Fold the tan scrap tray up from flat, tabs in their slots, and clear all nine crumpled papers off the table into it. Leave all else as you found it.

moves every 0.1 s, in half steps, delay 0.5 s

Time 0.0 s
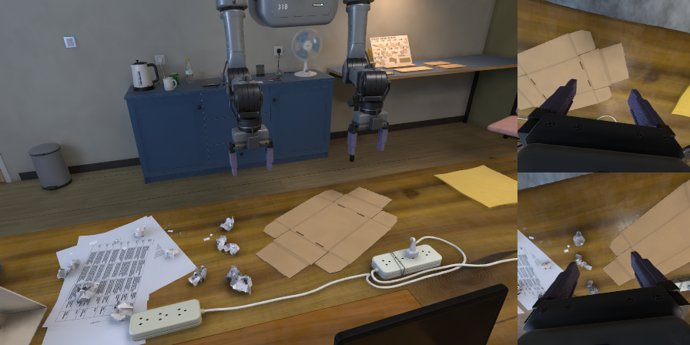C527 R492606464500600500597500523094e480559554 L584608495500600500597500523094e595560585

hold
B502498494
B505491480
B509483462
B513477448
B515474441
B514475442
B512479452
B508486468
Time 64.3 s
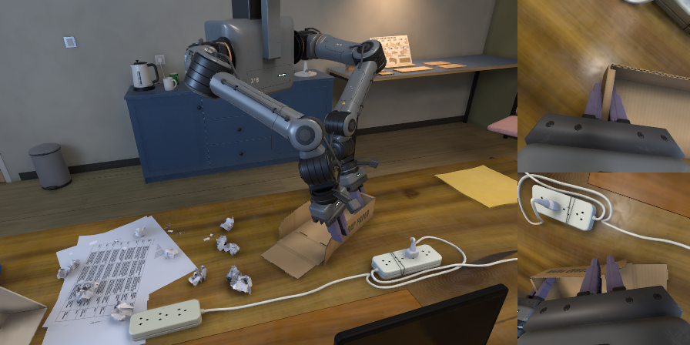C527 R548632418532594506432528432014e470536454 L581650474534588467429500429013e594542542

R448534555516494518500
R458530567509496510500
R474518572
R492508575498500504500e455496489
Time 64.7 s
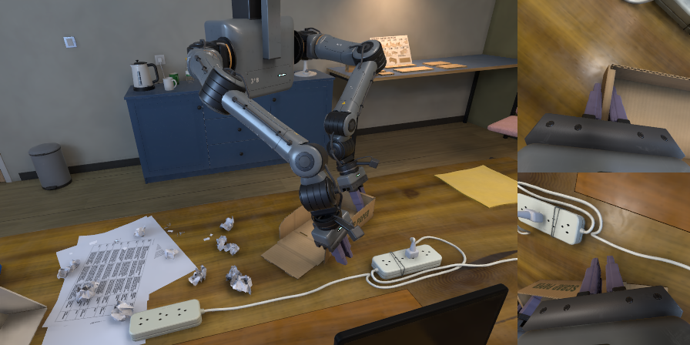C527 R550644411536593507433531433014e477545456 L581650474534588466429500429013e594542542

R510504574495500507500
R531502564491500511500
R543502548489498512500
R552502528490498509500
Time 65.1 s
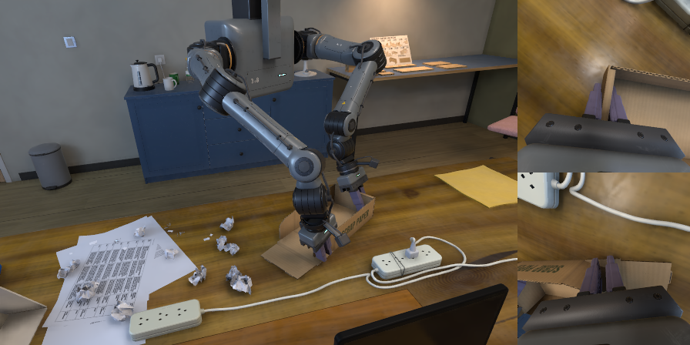C527 R538650423522595521432531433014e474545456 L581650474534588467429500429013e593542542

R552502507494500505500
R534500499
R508500503
R475496526
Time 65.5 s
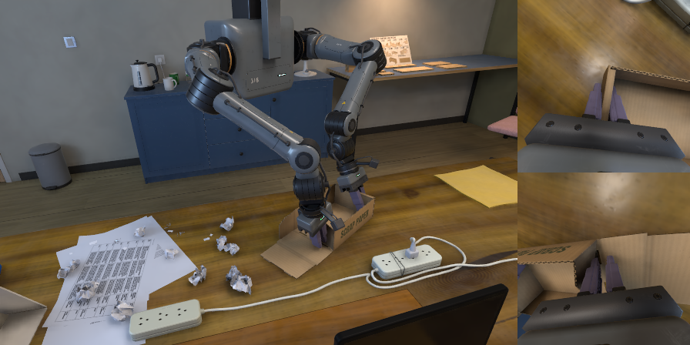C527 R539651438518597517431524432014e470544454 L581650474533588466429500430013e594542542

R452488546
R443460541
R444430524501500499500
R440416508504500496500
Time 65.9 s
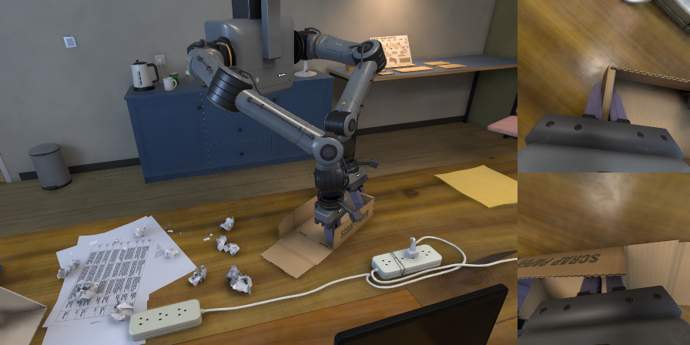C527 R549652441513598513430518431014e481544458 L581650474533588466429500430013e594542542

R432422505507500496500e407452492
R413452508509500495500e399472502
R400486515510500493500e388490507
R391508520510500491500
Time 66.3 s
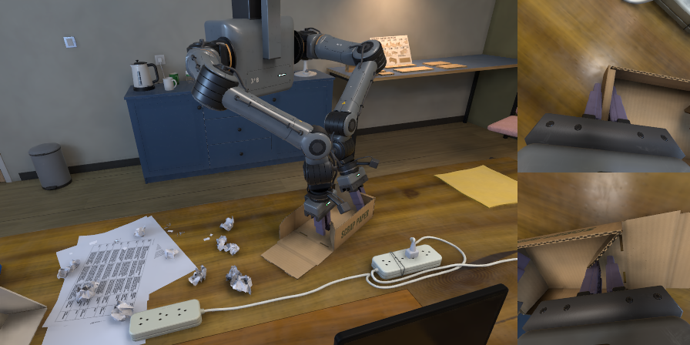C527 R541648448513598512430518431014e470541454 L581650474533588467429500429013e594542542

R400520517509500492500
R437552508
R479580497
R515578481501498499500
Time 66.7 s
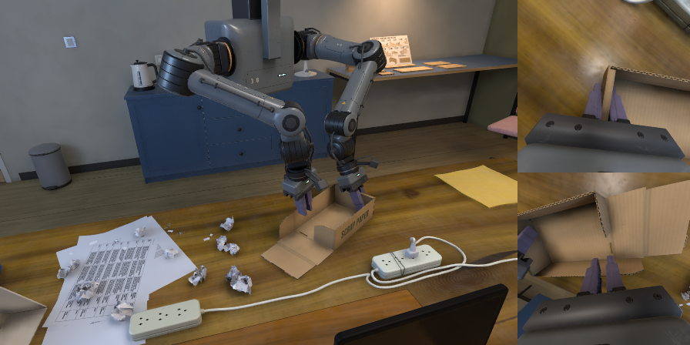C527 R526632450517597516431523432014e449532453 L581650474533588467429500429013e594542542

R537556464
R557532462
R571514474
R575506494497502503500
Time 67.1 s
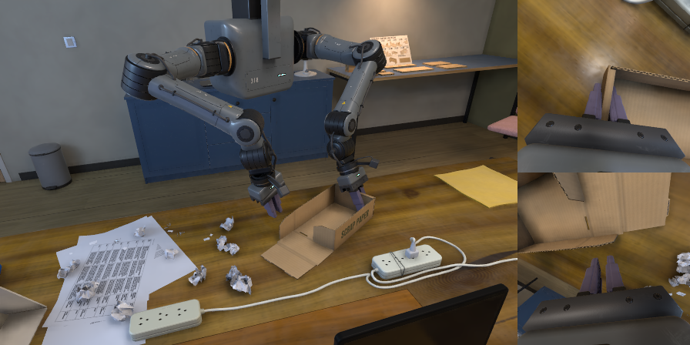C527 R507638453522595521432530433014e429535456 L581650474533588467429500429013e594542542

R573504512493502507500e577500496
R562502530488500511500
R549502542487500512500
R524502554490500509500
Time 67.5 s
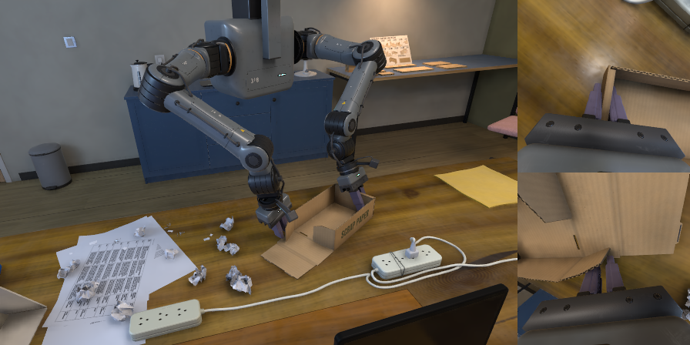C527 R514651447522595522433531433014e441541453 L581650474533588467429500429013e594542542

R503502554494500505500
R495500534497500503500
hold
hold
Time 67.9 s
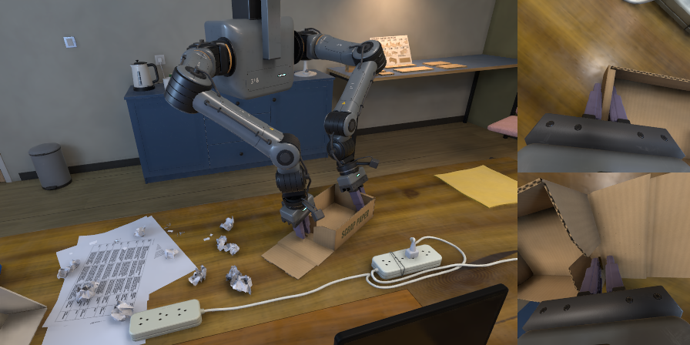C527 R529651448517597518431525432014e457542453 L581650474534588467429500429013e594542542

hold
hold
hold
R497502503
